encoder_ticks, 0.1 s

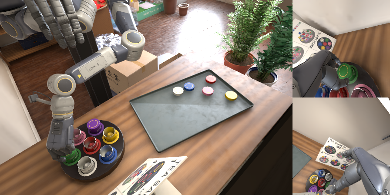R joints -41 103 29 68 -59 -116 -14, 532 -71 469, 0 0 -100, 100 0 0, 96, tips 15 -12 123, 21 106 124, 4 106 125, -13 107 122, -28 104 102. L joints -19 73 -75 52 45 -59 38, 534 -237 79, 2 -2 -100, -80 60 -3, 29, tips 16 -16 124, 14 -76 125, 6 -45 63, -10 -43 57, -22 -41 52. Torso joints 565. Base. Camera 934 -98 624, -62 29 -73, 49 87 -8
1577,3214,2375,2822,1377,730,1894,96,15,-12,123,21,106,124,4,106,125,-13,107,122,-28,104,102,1829,2877,1197,2643,2556,1379,2480,29,16,-16,124,14,-76,125,6,-45,63,-10,-43,57,-22,-41,52,565,0,0,2048

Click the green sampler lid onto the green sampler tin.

1577,3214,2375,2822,1377,730,1894,96,15,-12,123,21,106,124,4,106,125,-13,107,122,-28,104,102,1829,2871,1196,2640,2552,1384,2480,14,18,-53,113,19,-41,114,6,-45,63,-10,-43,55,-22,-41,52,565,0,0,2048
